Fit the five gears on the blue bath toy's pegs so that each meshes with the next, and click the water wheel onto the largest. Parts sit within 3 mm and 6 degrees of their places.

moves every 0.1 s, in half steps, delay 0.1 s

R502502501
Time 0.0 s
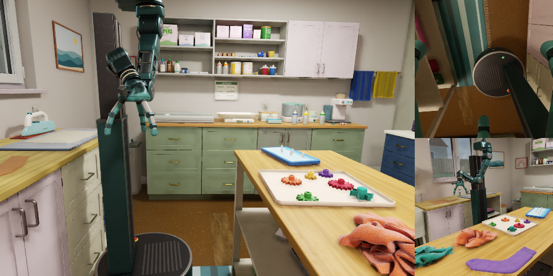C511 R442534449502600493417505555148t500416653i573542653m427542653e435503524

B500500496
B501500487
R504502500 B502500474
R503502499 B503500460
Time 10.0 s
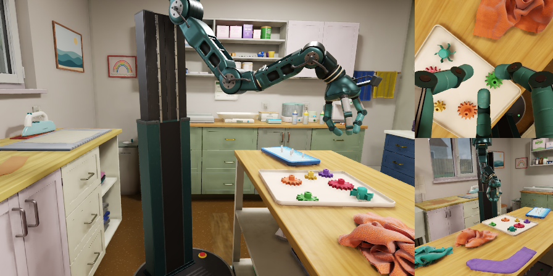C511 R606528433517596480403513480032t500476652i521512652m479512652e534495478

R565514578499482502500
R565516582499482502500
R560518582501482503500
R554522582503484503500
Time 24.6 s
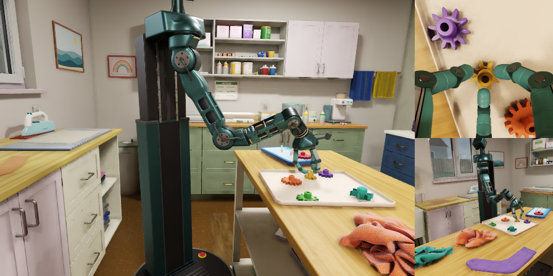C511 R607579494528596493433514427032t500476652i521512652m479512653e525550499

R503516497t500502500i498499500m503499500
R502512496t500504500i496498500m504498500
R502514496
Rt500504500i496498500m497502501
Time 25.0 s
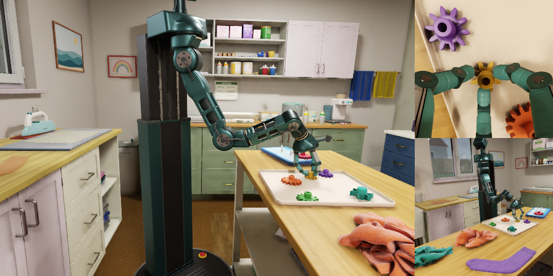C511 R607581493528596493433514427023t500479652i518510652m485509651e524551499

Rt500504501i496498500
Rt500504501i500500499
Rt500502499i496498498m501499500
Rt500511493i483490490m514492493
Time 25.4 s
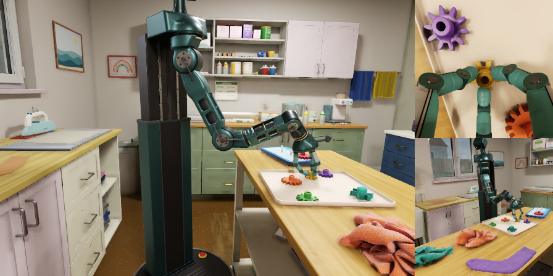C511 R607581493529596493433515427020t500483652i516510652m484509650e524551499

Rt500522486i470483479m527484482
Rt500524484i468481475m529483478
Rt500518490i474485482m522487486
R510508498
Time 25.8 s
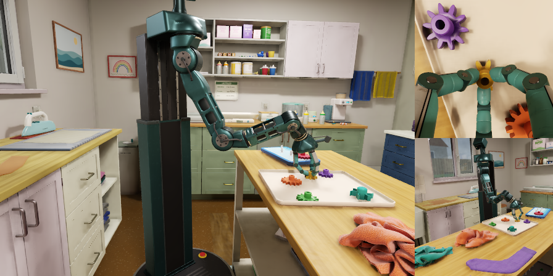C511 R607581493528596493433514427014t500485650i515508651m487507649e524551500

R514510497t500517491
R514510497t500518490i473484480m523487484
Rt500521487i469482476m526485480
Rt500524485i467480473m529483477
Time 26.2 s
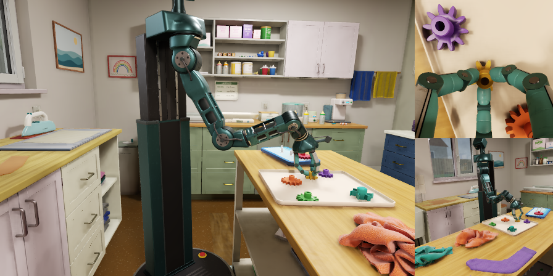C511 R607581493528596493433514427015t500485650i515508651m487507649e525551499

Rt500525484i465479471m531482475
Ri465479471
R513498499i465479471
R513478501
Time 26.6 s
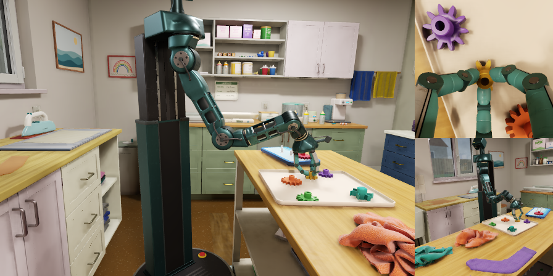C511 R608579493528596493433514427014t500485650i515508651m488507649e526550499

R511458505t500522487i468480474m528484478
R509444510t500517491i474484481m522487485
R507440529501500503500t500516492i475484482m521488486
R509450556501498503500i474484482
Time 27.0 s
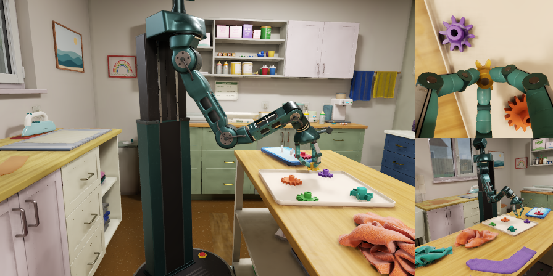C511 R609569497528596493433514427015t500485650i515508651m487507649e529548500

R507470581501498503500i475484482m521487485
R508486599500498504500i475484482
R508496608502496505500i475484482
R507500610503496503500i475483482
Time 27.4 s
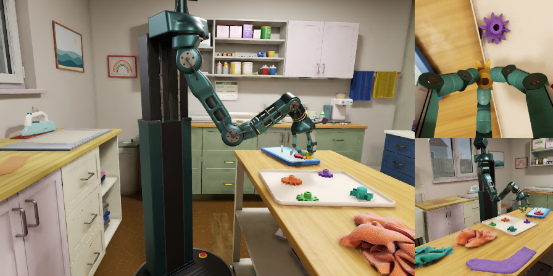C511 R610564517525597493434512426015t500485651i515508651m487507649e532547508

R506502609501496503500i475483482
R505502611500496504500i475483482
R504500613502496505500i475483482
R504500613i475483482
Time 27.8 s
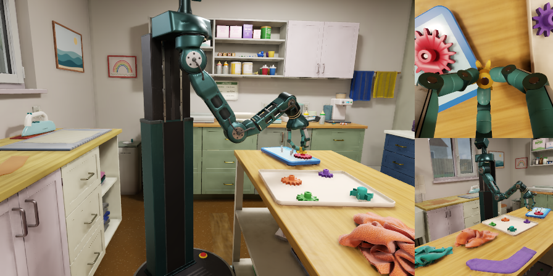C511 R612565544521598495436510424015t500485651i515508651m487507649e534545518

R503504606501496503500i475483482m522487485
R502510597i475483482
R501516579i475483481
R499518554i475483481
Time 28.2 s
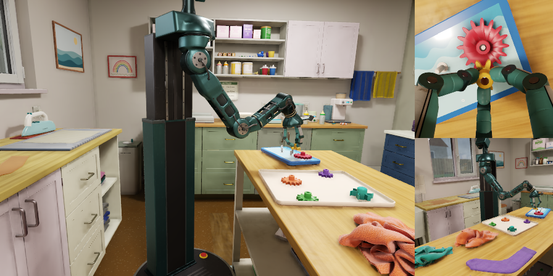C511 R613567562520598495437509423015t500485651i515508651m488507649e535542528

R498514530i475483481
Ri475482481
Ri475482481m522487484
R503504499i475482481
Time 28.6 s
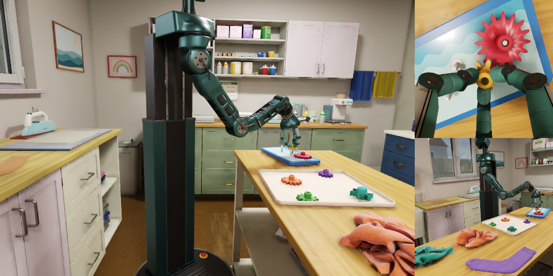C511 R612568566521598495437510423015t500485651i515508651m488507649e535542530

Ri475482481m522487484
R504506500t501516491i475482481m522487484
R500508500500502500500i475482481m522487484
R497508501i475482481m522487484
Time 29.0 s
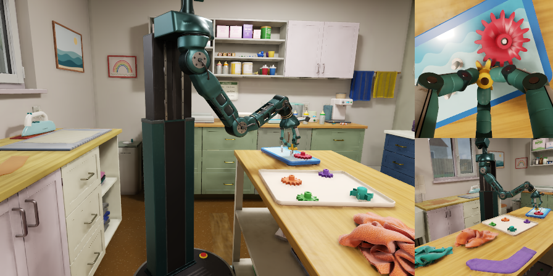C511 R611568566521598495437510423015t500485651i515508651m488507649e535542530

R496510500i475482481m522487484
R498512499i475482481m522487484
R502514501t501516492i476482481m522486484
R504516502i476481481m522486484
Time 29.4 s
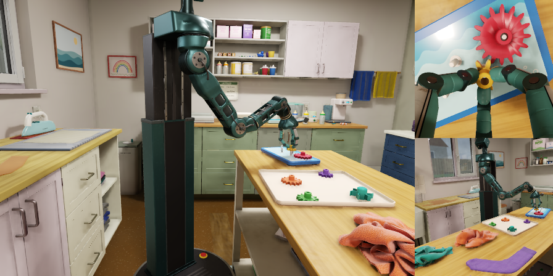C511 R610570566521598495436510424015t500485651i515508651m488507649e533543529

R504520500i476481481m522486484
R503522499t501516492i476481481m522486484
R503522499i476481481m522486484
R504524502t501516491i476481481m522486484
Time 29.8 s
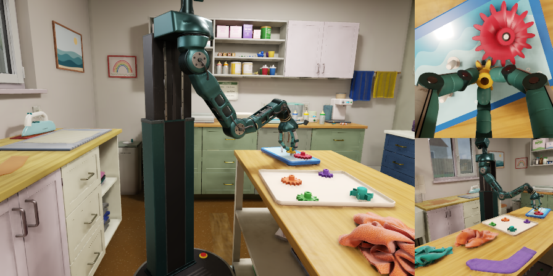C511 R610573566521598495436510424015t500485651i515508651m488507649e532544529

R504524502t501516491i476481481m522486484
R504518502t501516491i476481481m522486484
Rt501515492i476481481m522486484
R503508499500502500500t501517491i474480479m523485482
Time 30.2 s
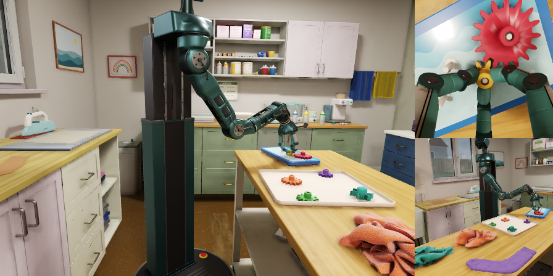C511 R610576566521598495436510424014t500485651i515508651m488507649e532544529

R504508500t501516491i475480480m522486483
R506508501500500500500t501518489i472479477m525484480
Rt501521487i469477473m528483477
Rt501524485i466476469m530481473
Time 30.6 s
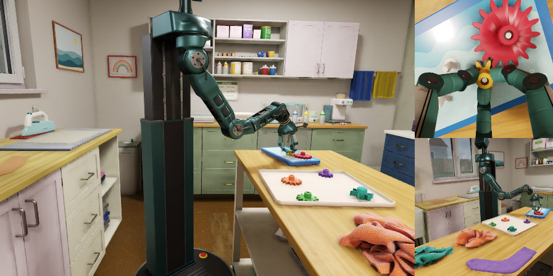C511 R610576566522597495436510424014t500485650i515508651m488507649e532544529

R506506501t500513494i481486488m517490489
Rt500500501i500500501m500500501
R506504501t500499500i501500500m499500500
Rt500498500i501501500m499501500
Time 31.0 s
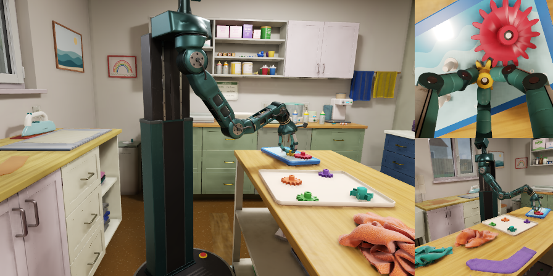C511 R610576566521598495436510424018t500483652i516509652m486508650e532544529

Rt500498499i501501499m499501499
Rt500498499i502501499m498501499
Rt500498500m498501500
Rm498501500
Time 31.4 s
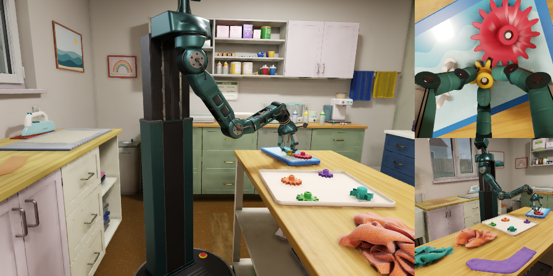C511 R610576565521598495436510424022t500481651i518510651m485509649e533544529

R506500502t500499500
R504484502t500499500m499501501
R503466499t500498501i501501501m498501502
R501452487t500497501i502501501m497502502
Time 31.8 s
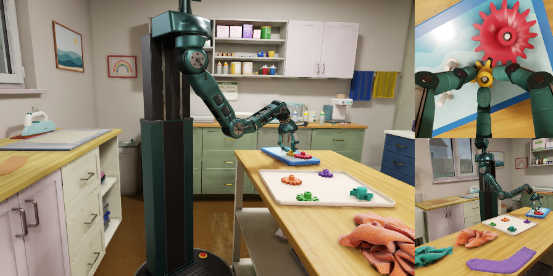C511 R610572565521598495436510424025t500480651i519511651m483510650e533543529

R497448471500502500500t500497501m497502502
R488464441498506499500
R482484414498510499500t500498501m498501501
R479498402498514499500i501501501
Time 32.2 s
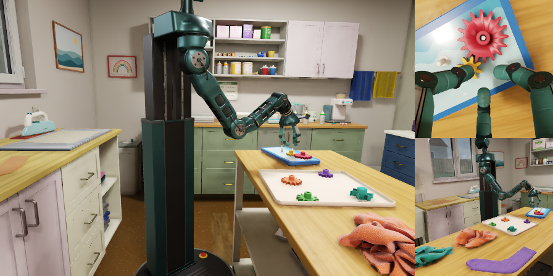C511 R608564554522597494433510427030t500477652i520512652m480511652e532545524

R476504398500516500500
R476506398498518499500
R479506397498520499500
R479504397498520499500
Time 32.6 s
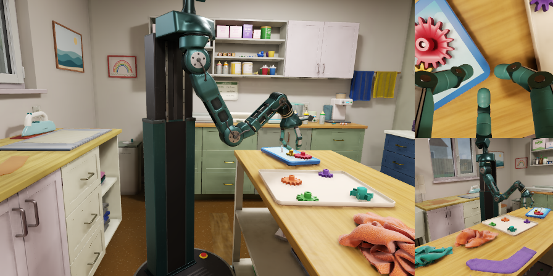C511 R603564532522597491424511436032t500476653i521512653m480512652e525551515

R479506397498520499500
R480508400497522497500
R482508399497522497500
R484508400498522499500
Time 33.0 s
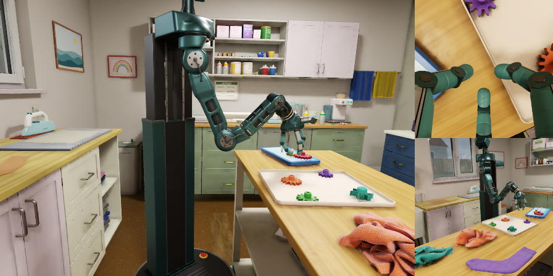C511 R597564509522596486415512449032t500476653i521512653m480512652e519554508

R484508400498524499500
R486508400498524499500
R489510399498522499500
R492512401496520498500
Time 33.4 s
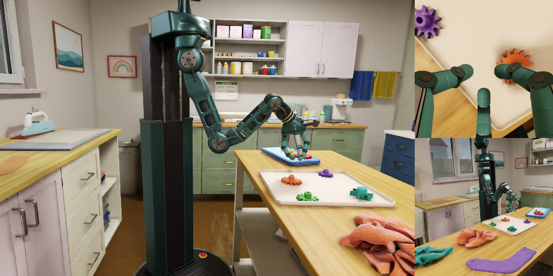C511 R591565487521596482408514464032t500476653i521512653m480512652e516554502

R494512402496520500500
R495514400497520501500
R497514401498518499500
R499518402498516499500
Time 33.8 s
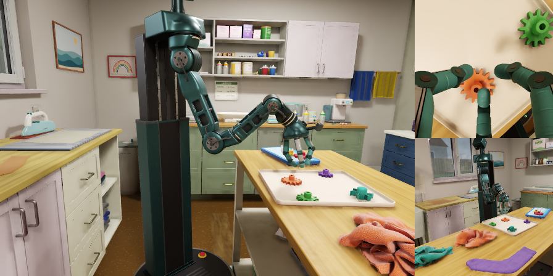C511 R586565465520596478404515477032t500476653i521512653m480512652e517554496

R497522405500514500500
R495528411500510500500
R489530419498508499500
R490524437
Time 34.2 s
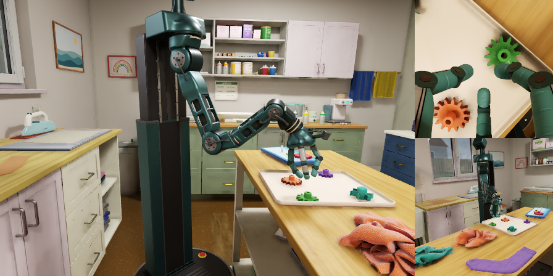C511 R584570446518595476402514485032t500476653i521512653m480512652e515553490

R492518457
R496512479
hold
hold
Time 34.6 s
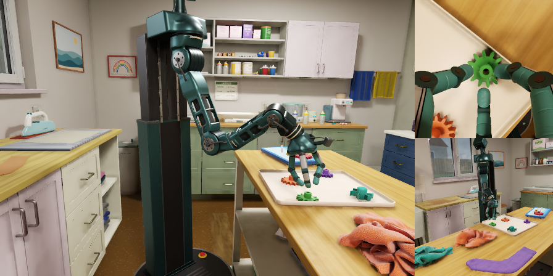C511 R582572441518595476402515485032t500476653i521512653m480512652e514553488

hold
hold
R508506497
R509514495
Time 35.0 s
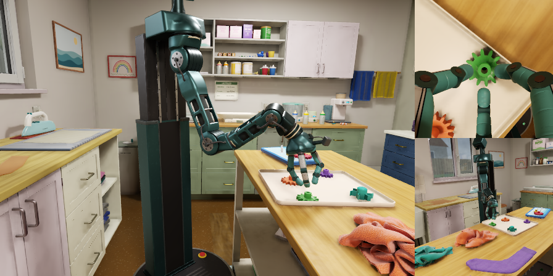C511 R582572441518595475402515485032t500476653i521512653m480512652e515553488

R510528491502498501500
R510536491
R507534494
R504530495
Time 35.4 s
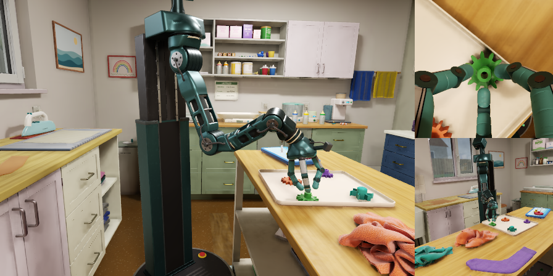C511 R583578440518595476402515484032t500476653i521512653m480512652e514553489

R502526496
R503518497t500506500i495497500m504498500
R506514496
R506512496t500506500i495497500
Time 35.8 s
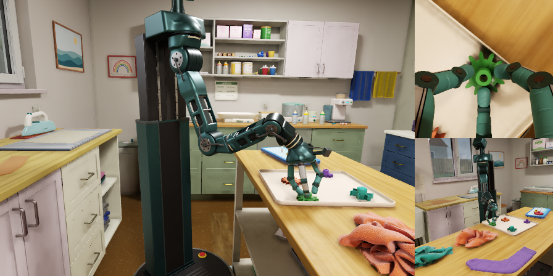C511 R582580440518595476402515484025t500480653i518511653m483510652e513554489

Rt500501500i495497500m503498501
Rt500507497i492495496m506496497
Rt500519490i478487485m520488487
Rt500526485i471483477m526485480
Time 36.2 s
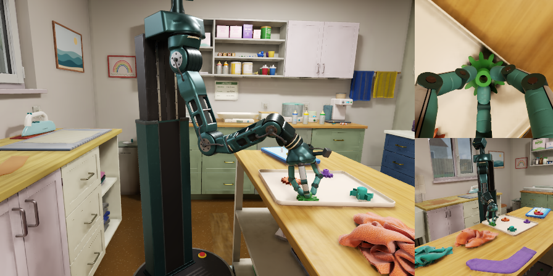C511 R582581440518595476402515484017t500482652i515508652m487508651e513554489

Rt500519490i478487485m519489488
Rt500519489i476486483m519489487
Rt500521488i474485481m522487485
Rt500522488i473484480m523487484
R505504493t500522487i472483479m523486483
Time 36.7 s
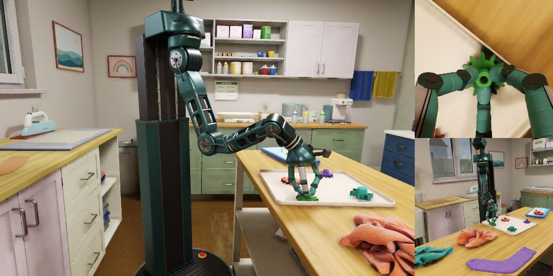C511 R582581440518595476402515484015t500483651i514508652m488507650e512554489

Rt500523487m524486483
Ri471483478m525486482
Rt500525485i469482475m527485480
Rt500526484i469481474m527484479
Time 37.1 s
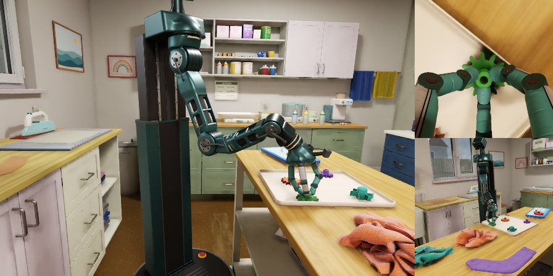C511 R582581440518595476402515484015t500484651i514508651m488507650e513554489

Ri468481473m528484478
Rt500527484i467480473
R505490498t500527483i467480472m529484477
R506470501i466480471m529483476
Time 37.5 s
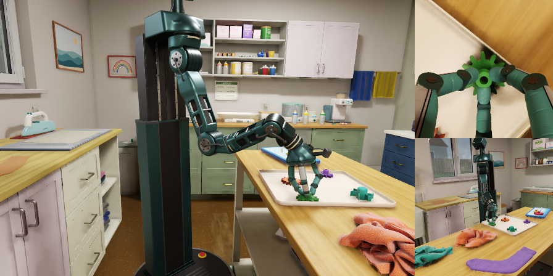C511 R582578440519595476402515484014t500484651i514508651m488507650e513554489

R507452503t500528482i466479470m530483475
R508442508i465479470
R513442525502496501500i465479470
R519452552501490503500
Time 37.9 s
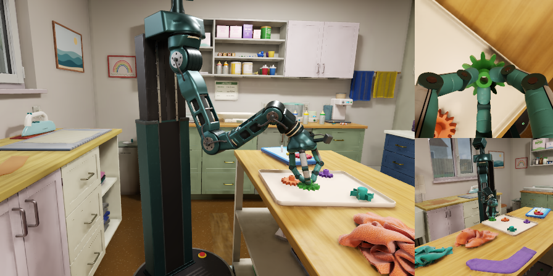C511 R583567443519595476403515483014t500484651i514508651m488507650e517552487

R524470576501484503500
R528490592502480501500
R531502600502478501500
R533504601502476501500i465479469m530483475
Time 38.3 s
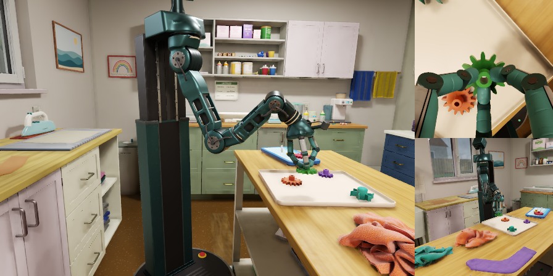C511 R587562462521595479406514469014t500484651i514508651m488507650e519552493

R531504600503474503500
R530506602503470503500
R532506603504470502500i465479469
R534506604504468502500i465479469
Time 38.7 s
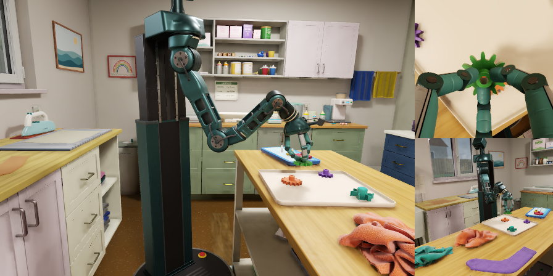C511 R593562485523596484414512450014t500484651i514508651m488507650e521552499

R533504601504468502500i466479469
R532504603504468502500i466478469m531483475
R532504603501466503500i466478469m531483475
R532502603501466503500i466478469m531483475
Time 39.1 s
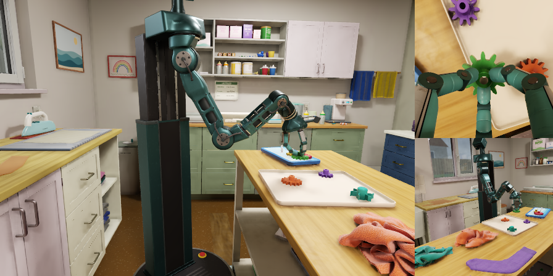C511 R599562511525596491431511428014t500484651i514508651m488507650e526551505

R531502605504468502500i466478469m530483475
R531504605504468502500i466478469
R531502605502468501500t501528482i466478469
R531502605502470501500t501528482i466478469
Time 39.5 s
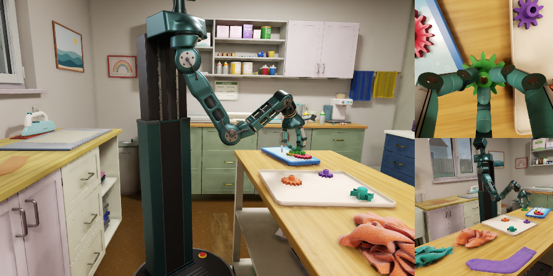C511 R605562534525597498450511414014t500484651i514508651m488507650e532547512

R529502606502472501500t501528482i466478469m531483475
R528500608502474501500t501528482i466478469m531483475
R526500607502476501500t501528482i466478469m531483475
R527500605502478501500t501528482i466478469m531484475
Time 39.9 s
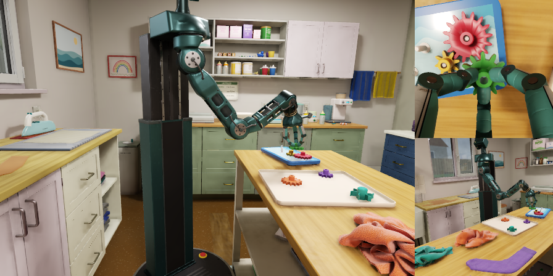C511 R612563557523597502467510406014t500484651i514508651m488507650e538541521

R525504600503484499500t501528482i466478469m531484475
R519510593503488499500t501528482i466478469m531484475
R511516572t501528482i466478469m531484475
R504516547t501528482i466478469m531484475
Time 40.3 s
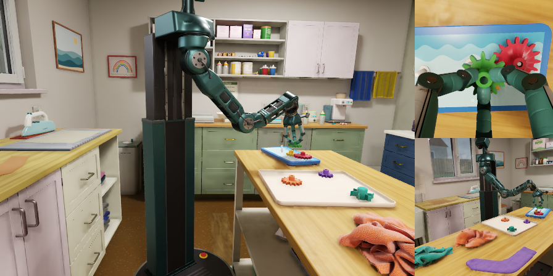C511 R617566575522597505473511404014t500484651i514508651m488507650e542536530

R497508523t501528482i466478469m531484475
R497502507t501528482i466478469m531484475
R500502500t501528482i466478469m531484475
R503506499500498500500t501528482i466478469m531484475
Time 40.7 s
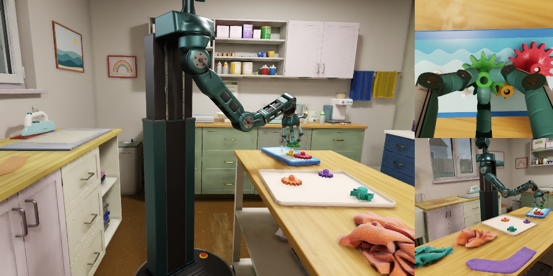C511 R616566577523597505473512404014t500484651i514508651m488507650e542536532

R507506499t501528482i466478469m531484475
Rt501528482i466478469m531484475
R509506499t501528482i466478469m531484475
R507512499t501528482i466478469m531484475
